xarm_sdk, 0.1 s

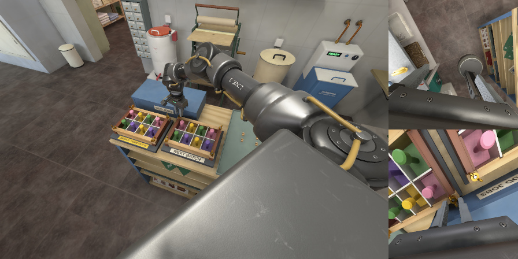R 658 -330 964, 0 0 -100, 95 30 0, 24. L 415 481 1358, 0 0 -100, 0 -100 0, 110. Base. Head -36 53. Camera 110 -43 1607, 49 -36 -80, -59 -81 0
right.set_servo_cartesian([658.2, -330.5, 964.3, -179.8, -0.1, 107.4])
right.set_gripper_position(187)
left.set_servo_cartesian([414.7, 481.0, 1358.2, 180.0, 0.0, 0.0])
left.set_gripper_position(850)
base.move(0.0, 0.0, 0.0)
head.move(-36.1, 52.8)

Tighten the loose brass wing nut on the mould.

right.set_servo_cartesian([658.4, -330.4, 956.2, -179.9, -0.2, 107.5])
left.set_servo_cartesian([414.8, 480.8, 1358.3, 180.0, 0.0, 0.0])
base.move(0.2, 0.0, 0.0)
